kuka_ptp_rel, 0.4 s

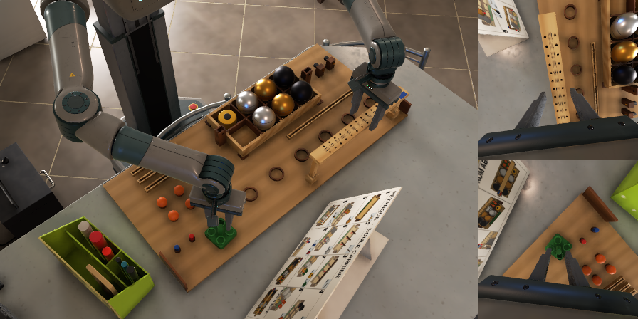R joints 85 32 -94 64 -91 82 -94, 756 -286 991, 0 1 -100, -81 -59 0, 36. L joints 86 19 -82 49 83 -93 -61, 799 212 1063, 0 0 -100, -100 1 0, 62. Torso joints 821. Base. Camera 1197 -598 2181, -40 34 -85, 65 76 0

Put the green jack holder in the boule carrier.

R: PTP_REL {A1 -2.04, A2 -0.84, A3 -0.46, A4 -1.47, A5 -1.00, A6 -1.93, A7 -0.42}
L: PTP_REL {A1 -0.01, A2 -0.02, A3 0.00, A4 -0.07, A5 0.00, A6 0.01, A7 -0.05}
